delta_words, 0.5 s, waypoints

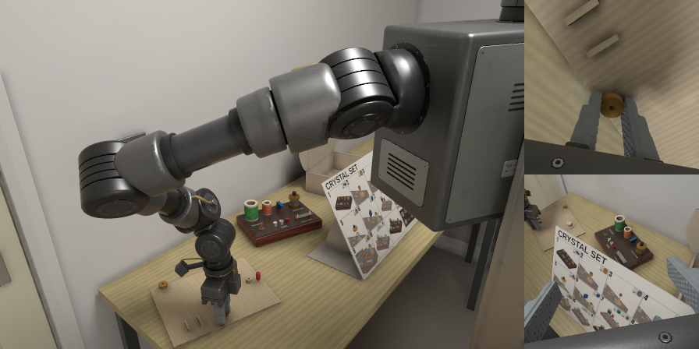R 402 308 1074, -84 54 1, -8 -14 99, 110. L -113 680 699, 0 100 0, 26 0 96, 22. Base. Camera 709, -1 42 91, 100 3 0

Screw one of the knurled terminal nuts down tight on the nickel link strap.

R right 0 L right 7 up 37 away 48 tipaway 1 cw 8 tipleft 4 close 5
